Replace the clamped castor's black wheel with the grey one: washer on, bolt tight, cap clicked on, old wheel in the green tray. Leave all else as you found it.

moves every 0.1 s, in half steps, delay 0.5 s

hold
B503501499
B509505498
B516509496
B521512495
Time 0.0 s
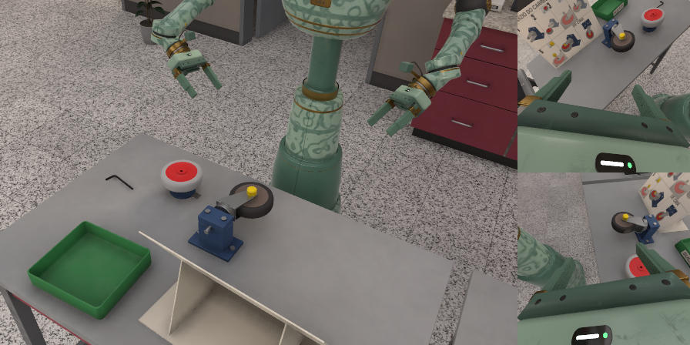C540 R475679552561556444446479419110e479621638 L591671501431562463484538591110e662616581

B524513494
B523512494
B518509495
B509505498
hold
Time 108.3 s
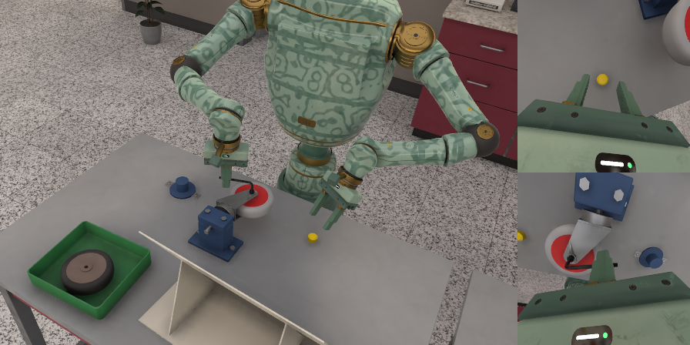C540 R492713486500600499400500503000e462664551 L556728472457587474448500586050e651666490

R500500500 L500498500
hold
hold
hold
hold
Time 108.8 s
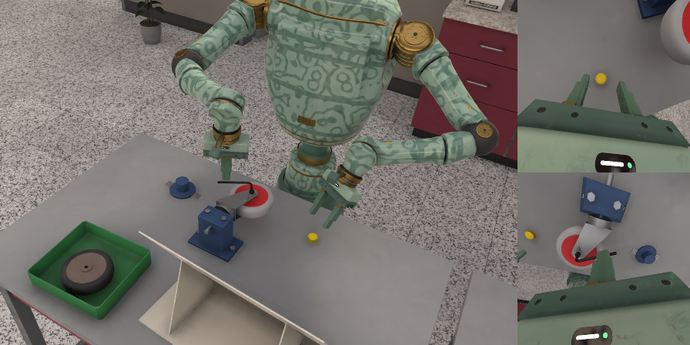C540 R493703483500600500400500503000e462657548 L557728472457587474448500586050e651666490

hold
hold
hold
hold
hold
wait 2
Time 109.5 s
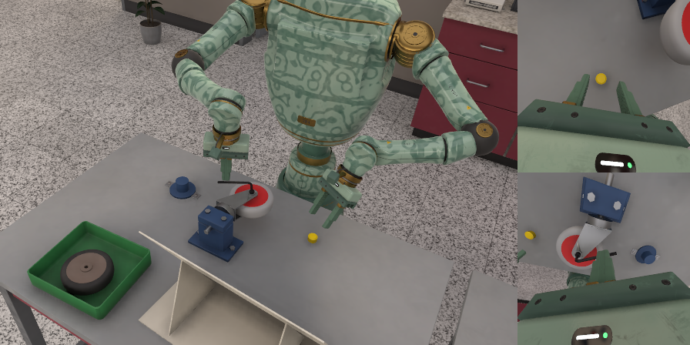C540 R493703483500600500400500502000e462657548 L557728472457587474448500586050e651666490

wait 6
R500500504490490508510 L490542492500500500495
R500502508480478514508 L480580484
R500504508478474516500 L482576490
R500502508478474516503 L492548498
R502502508478474516500 L500524502
R502502508476474516504 L502508502
R502502508478474516500
R502502508478474518500e490530530 L500500500500500500460
R502502508476476518500 L500498500500500500460
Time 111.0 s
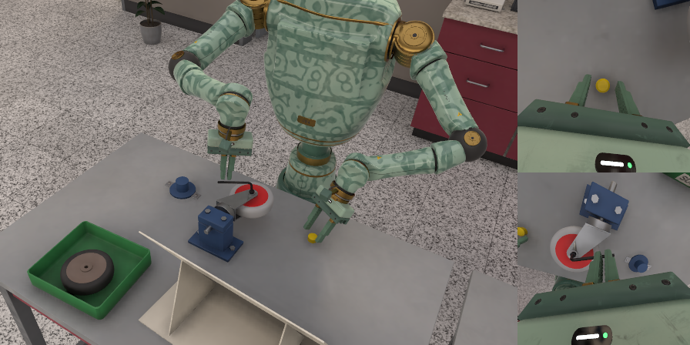C540 R493704485490598483402487486008e458661553 L553743470457587474448500586045e646673491

R504500508476476516505 L500498500500500500473
R504500508478474516500
R504502508478474516503
R504500508478474516500
R504500510478474516503 L502494500
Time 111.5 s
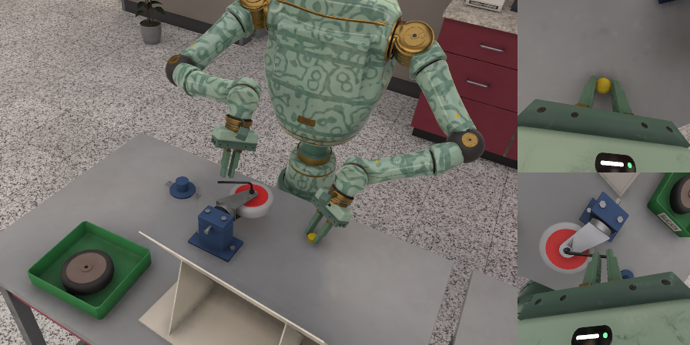C540 R493704486481589459411467468012e455669561 L554744470457587474448500586026e646674492

R504500510476474516500 L502470500
R506500508476476516503 L500442502
R506498508478476516500 L500416502
R506500508478474516503 L498400500
R504500506476474516500 L494398498
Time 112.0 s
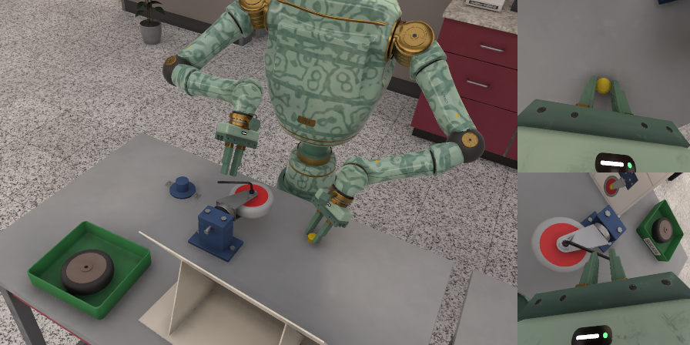C540 R494704489481575437427446457023e451673571 L554744470457587474448500586026e646673492

R504502506476474516500 L486410498500502500500
R504502506476478518500 L472426494500506500500
R504502504476482520500 L460446492500508498500
R502506504474486522500 L472472494500506498500
R500508502472492524500 L488490500
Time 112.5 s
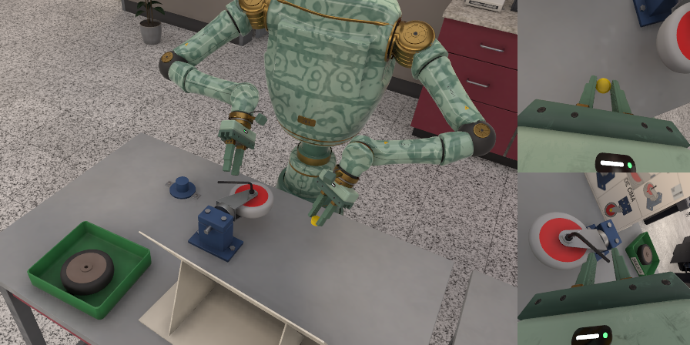C540 R496704490488557419448427456029e446673581 L553721470457586474448500586026e649664488

R502506502470494524500
R502506500470494526500 L502498500500500502500
R500510498472494526500
R500510498472494524500
R500508496474494524500
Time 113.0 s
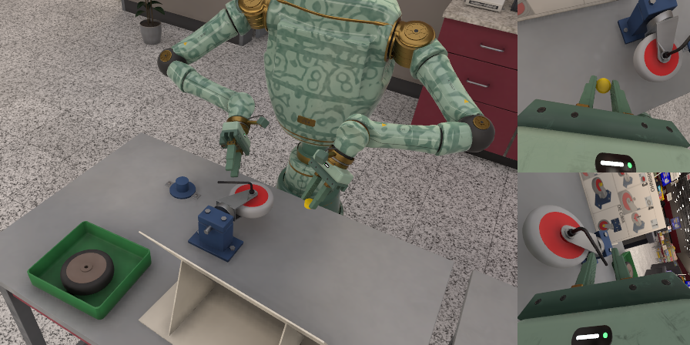C540 R496706491492534406471410469029e445676588 L547710468456587476452500588026e643659484

R500506492476496522500
R500504482484496512500
R500502474494498504500
R500498480
hold
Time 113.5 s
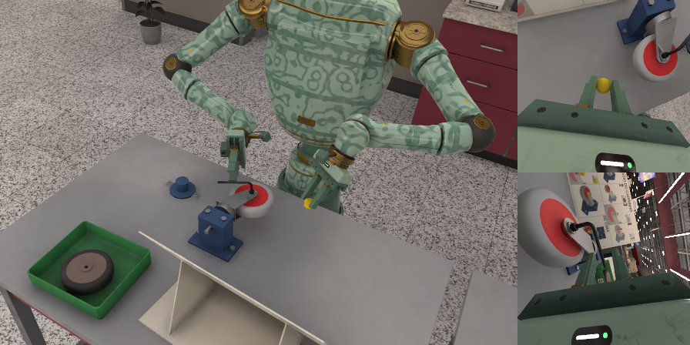C540 R496708491493507400494400493029e448682591 L547709468456586476452500588026e643659484

hold
R500498502500500500471
hold
R500500500
hold
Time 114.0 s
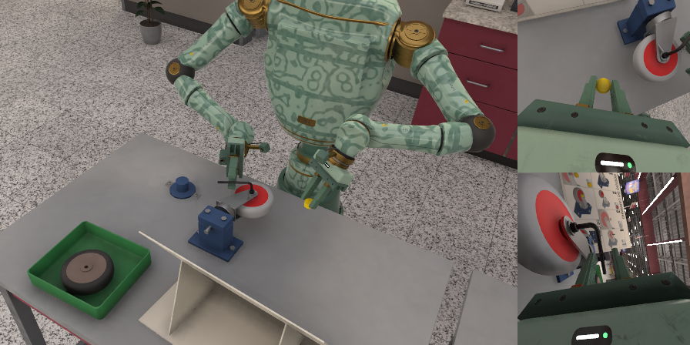C540 R496709486494500400500400500029e450683588 L547709468456586476452500588026e643659484

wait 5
R500502500
hold
hold
R500494500
R500490500
R500484500
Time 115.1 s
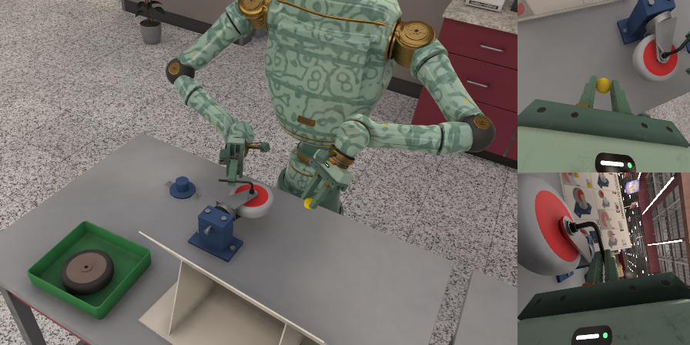C540 R496709486495500400500400500006e450683588 L547709468456586476452500588026e643659484

R500482502502502494500
R500478514514504464500
R500474526526506434500
R498472532531510420500
R490478534531516418500
